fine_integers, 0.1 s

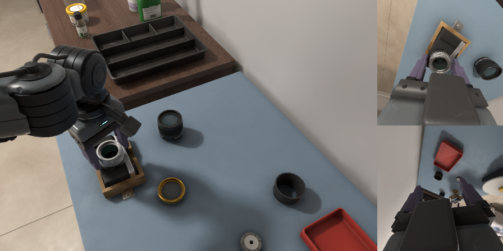R 530 -172 217, 7 53 -85, -78 -50 -37, 94. L 215 269 71, 0 0 -100, 94 35 0, 62. Base. Camera 212 -116 552, 28 59 -76, 89 -45 -1
52958,-17173,21750,-23294,11586,2452,9400,21488,26945,7128,17933,25768,-15,6181,0,0,0

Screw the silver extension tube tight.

52954,-17165,21750,-23294,11585,2453,9400,21477,26944,7124,18279,25524,-17,4381,-2,12,0
